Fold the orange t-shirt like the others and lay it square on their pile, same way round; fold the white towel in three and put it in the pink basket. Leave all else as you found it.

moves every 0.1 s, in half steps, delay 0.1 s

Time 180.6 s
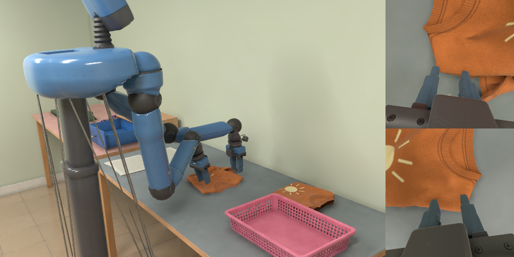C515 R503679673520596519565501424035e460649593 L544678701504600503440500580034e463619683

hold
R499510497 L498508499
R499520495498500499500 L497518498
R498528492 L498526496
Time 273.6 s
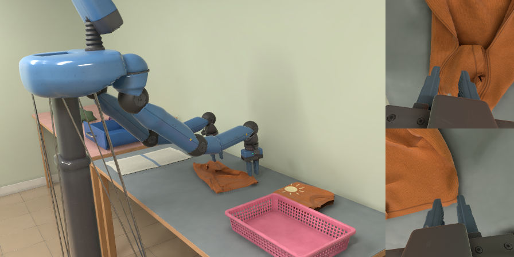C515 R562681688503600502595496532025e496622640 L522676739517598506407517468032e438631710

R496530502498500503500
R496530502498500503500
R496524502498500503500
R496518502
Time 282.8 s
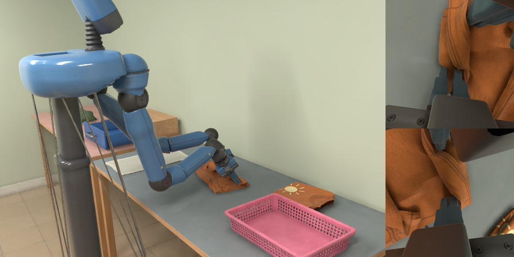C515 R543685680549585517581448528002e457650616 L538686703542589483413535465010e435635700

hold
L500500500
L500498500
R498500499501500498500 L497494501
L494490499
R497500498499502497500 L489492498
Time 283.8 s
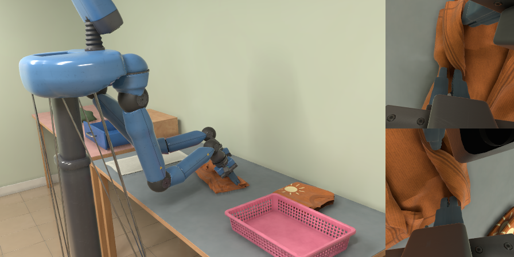C515 R542686680550585517580447527002e456650615 L535685703542589482413534464010e432637700

R497502498500500500507 L478498494500500500497
R497500498 L478500494
R497500498500500500515 L478500494
R498500499 L480502495500500500505
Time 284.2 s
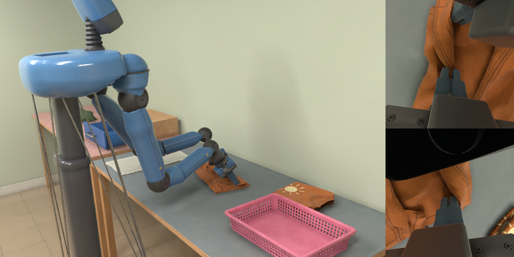C515 R541686679551585517580447527002e455650615 L530685701542589483413534464005e428640699

R498500499500500500521 L483500497
R498498499 L485498502
R496496500500500500522 L487492506500500500508
R494492499 L488482509
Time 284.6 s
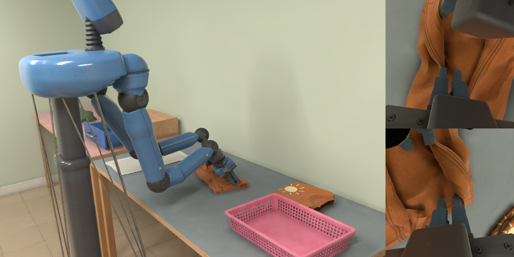C515 R541686679550585517580447527024e455650614 L526684702542589483413534464013e423642698

R495488497 L488474512
R498484499499500506500 L486470515502500504500
R502480501497500512500 L489470519503500507505
R506478501495500516500 L494472522505500508500
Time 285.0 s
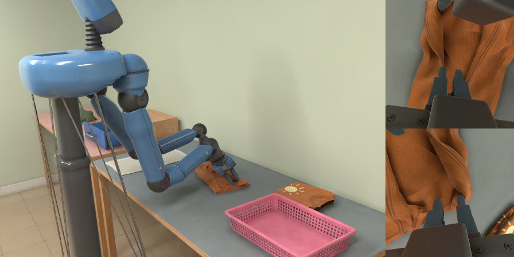C515 R540682679547587516582451528024e457650616 L523678705540590484412533465018e423642699

R508476502493500519497 L497476528505500510503
R512470503493500519500 L499476532507500511500
R517466503493500519500 L501474536507500511503
R520464503493500519500 L503474542505500510500
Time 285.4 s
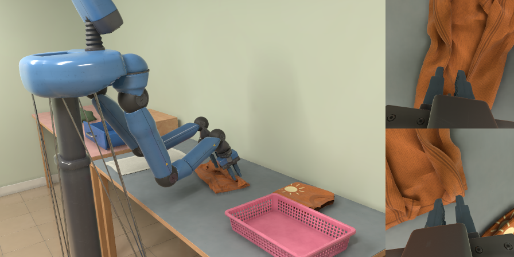C515 R542677679536593512588462530021e463647621 L523673710534593488410528466024e427640701

R518468504494500517500 L503478537505500508500
R511482502 L503488518504500505500
hold
R498498499 L498498499
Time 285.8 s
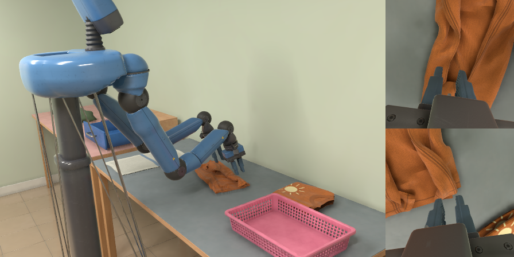C515 R545672680526596509591472531021e472643626 L524670717529595490409525467024e432636703

hold
hold
hold
R499500502
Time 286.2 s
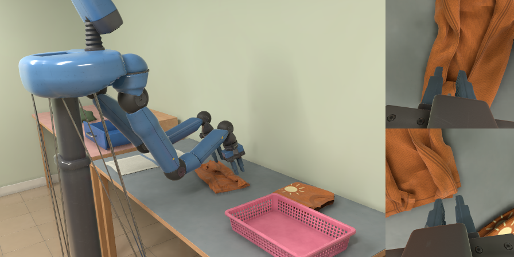C515 R545672680527596509591472531021e472643626 L524670716529595491409525467024e432636703

L499500502 B500499500
R498498503 L498500503 B500498500
R497498505 L497500505 B500497500
R496500507 L497500505 B500496500
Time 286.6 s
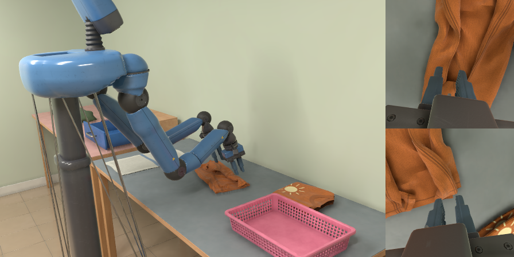C515 R545672680527596509591472531021e472643626 L524670717529595490409525467024e432636703

R494500506 L494498506 B500495500
R493500507 L492498509 B500495500
R492500509 L494500510 B500494500
R493498512 L493500512 B500493500
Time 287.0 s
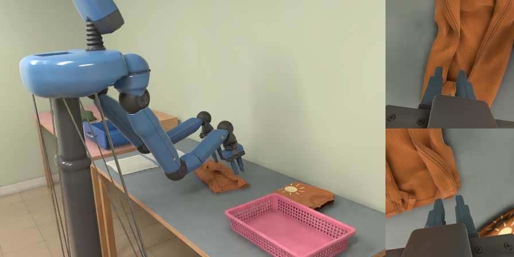C515 R545672680527596509591472531021e473643625 L524670717529595490409525467024e433637702

R492498514 L490498513 B501492500
R490500513 L490498513 B501492500
R489500514 L491500515 B500491500
R490500517 L490500517 B500490500
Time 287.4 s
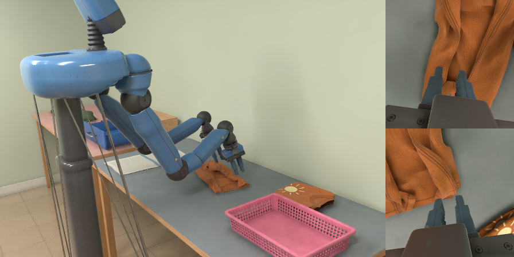C515 R545672680527596509591472531021e474642623 L524670717529595490409525467024e434638700

R487500518 L487498518 B500489500
R487500518 L487500518 B500489500
R486500519 L486500519 B500488500
R485498521 L485500521 B501487500
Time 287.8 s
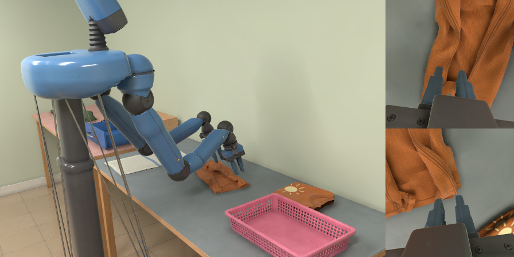C515 R545672680527596509591472531021e476642621 L523670717529595491409525467024e434638698

R485498521 L485500521 B501487500
R486500522 L485500521 B500487500
R484500523 L484498523 B500486500
R483498525 L483498525 B500485500
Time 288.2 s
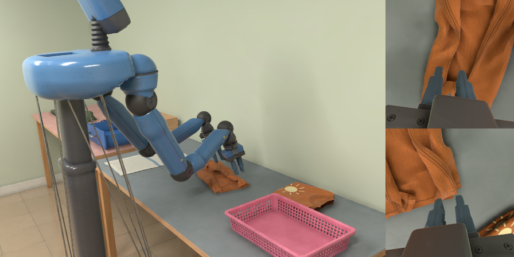C515 R545672680527596509591472531021e479641618 L523670717529595490409525467024e436639694

R483498525 L483500525 B501485500
R482500526 L483500525 B501484500
R482500526 L482500526 B501484500
R482500526 L481500528 B500484500
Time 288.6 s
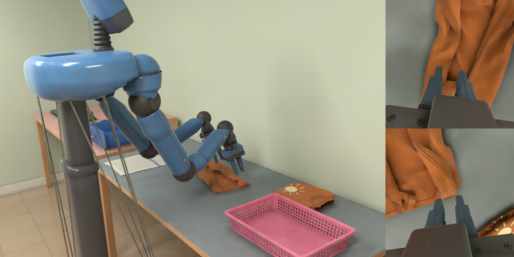C515 R545672680527596509591472531021e482641615 L524670717529595490409525467024e438640690

R482500526 L481500528 B500484500
R481498528 L481498528 B500483500
R481498528 L481498528 B500483500
R481500528 L482500526 B501483500
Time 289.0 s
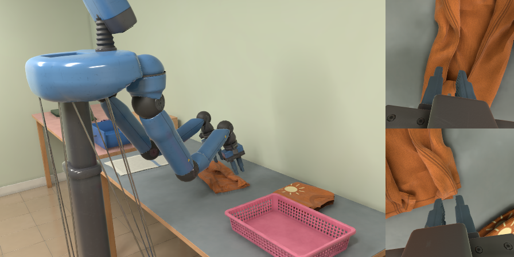C515 R545672680527596509591472531021e485639613 L523670717529595490409525467024e440640686

R481500528 L481500528 B501483500
R481500528 L481500531 B501483500
R481500528 L480500530 B500483500
R478498529 L479498527 B500482500
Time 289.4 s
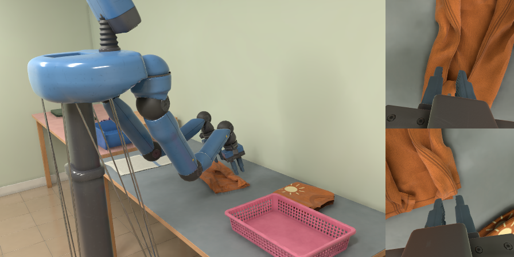C515 R545672680527596509591472531021e489638610 L523670717529595490409525467024e442640683

R478498529 L481498528 B500482500
R482498526 L482498526 B501483500
R482500526 L482500526 B501484500
R482500529 L482502529 B500483500
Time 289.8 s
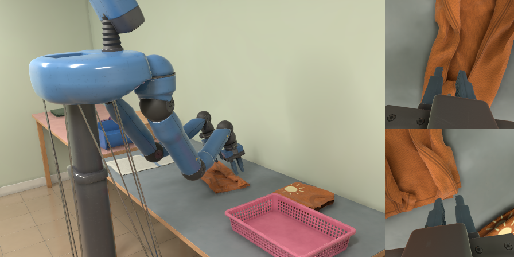C515 R545672680527596509591472531021e492636607 L524669717529595491409525467024e445640679

R480500530 L481500528 B500483500
R480498525 L479498527 B500484500
R483498525 L482498526 B501485500
R482498526 L482500526 B501484500
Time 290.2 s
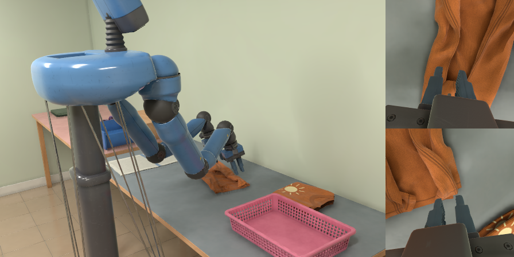C515 R545672680527596509591472531021e495634605 L523670717529595490409525467024e448640675

R483500527 L483500525 B501485500
R485500524 L485500524 B500485500
R484500523 L485498524 B500486500
R482498522 L484498523 B500486500
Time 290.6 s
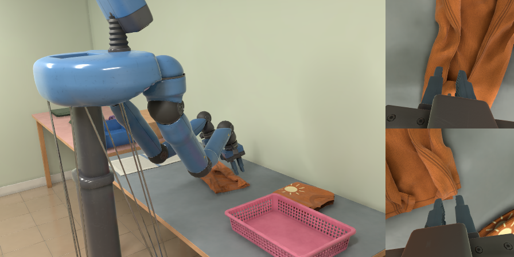C515 R545672680527596509591472531021e497632604 L524670717529595490409525467024e450640673

R483498520 L483498520 B500487500
R485500521 L485500521 B500487500
R487500520 L487500520 B501488500
R489498519 L489500519 B501489500
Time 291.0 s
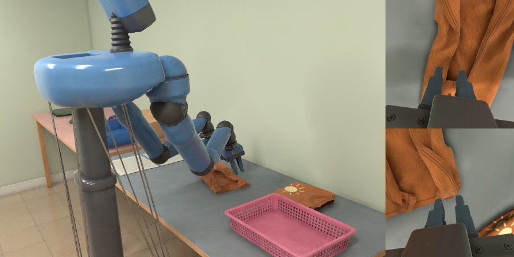C515 R545672680527596509591472531021e500630602 L523670717529595490409525467024e452640670

R487500518 L487500518 B500490500
R488500516 L488500516 B500490500
R489498514 L489498514 B500490500
R490498513 L490498513 B500491500
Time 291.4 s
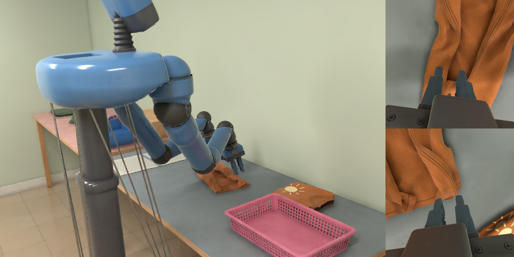C515 R545672680527596509591472531021e502627601 L524670717529595490409525467024e455639667

R491500511 L490500513 B500492500
R493498512 L491500511 B501493500
R493498512 L494500510 B501494500
R494500510 L494500510 B500495500
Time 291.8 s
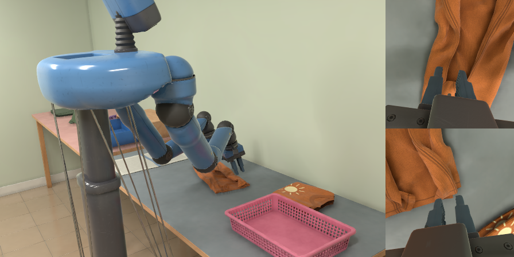C515 R545672680527596509591472531021e503626600 L524670717529595490409525467024e456639666

R493500507 L495498509 B500496500
R494500506 L494498506 B500496500
L495498504
R499498502 B500498500
